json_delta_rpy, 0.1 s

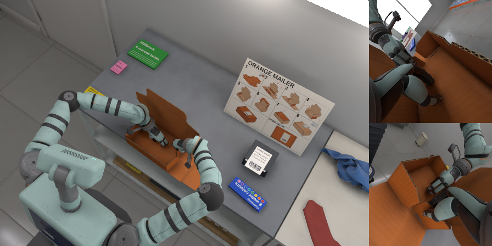R 554 -113 866, 15 -1 -99, 0 100 -1, 0, tips 13 35 104, 17 45 106, 3 43 104. L 538 -2 835, 5 0 -100, -5 100 0, 30, tips 12 -17 104, 17 -59 105, 4 -60 105. Base. Camera 16 -489 2300, 40 27 -87, 57 -82 1

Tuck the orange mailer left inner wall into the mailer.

{"right": {"thumb": {"thumb_x": -0.6, "thumb_y": -3.0, "thumb_z": 2.5}, "index": {"index_x": -0.1, "index_y": 2.9, "index_z": 1.7}, "middle": {"middle_x": -0.2, "middle_y": 2.0, "middle_z": 1.0}}, "left": {"grip": 0.19, "thumb": {"thumb_x": 0.1, "thumb_y": -3.8, "thumb_z": -1.0}, "index": {"index_x": 0.0, "index_y": 2.3, "index_z": -0.9}, "middle": {"middle_x": 0.0, "middle_y": 1.5, "middle_z": -0.5}}}
